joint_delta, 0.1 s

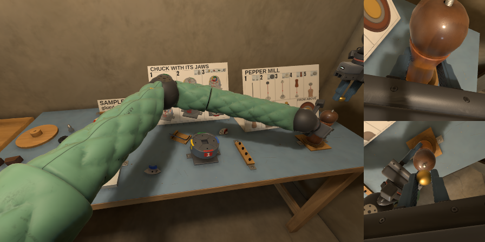R joints 88 61 -68 97 -89 109 -149, 778 -460 1080, 0 0 -100, 8 -100 0, 24. L joints 89 -2 -100 86 -146 36 -113, 778 -460 929, 51 -73 -47, -82 -57 0, 43. Torso joints 579. Base. Head 12 36. Camera 148 12 1354, 79 17 -59, 21 -98 -1

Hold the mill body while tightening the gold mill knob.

R491503498504496491499476 L499499497498502500499490 B500500500
